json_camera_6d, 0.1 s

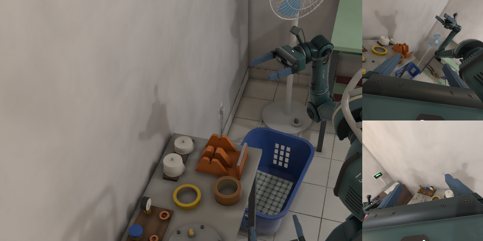R 262 -164 1495, -92 36 -13, -31 -49 82, 110. L 255 290 1283, -2 -64 77, 91 -33 -25, 110. Base. Camera 1408, -9 -72 -69
{"right": {"position": [0.262, -0.164, 1.495], "rotation": [-0.235, -0.793, -0.562, -0.306, -0.489, 0.817], "gripper": 0.110}, "left": {"position": [0.255, 0.290, 1.283], "rotation": [-0.412, -0.696, -0.588, 0.911, -0.327, -0.251], "gripper": 0.110}, "base": [0.000, 0.000, 0.000]}

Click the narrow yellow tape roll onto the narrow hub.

{"right": {"position": [0.255, -0.150, 1.502], "rotation": [-0.309, -0.759, -0.573, -0.276, -0.505, 0.818], "gripper": 0.110}, "left": {"position": [0.255, 0.290, 1.283], "rotation": [-0.412, -0.697, -0.588, 0.911, -0.327, -0.251], "gripper": 0.110}, "base": [0.000, 0.000, 0.000]}
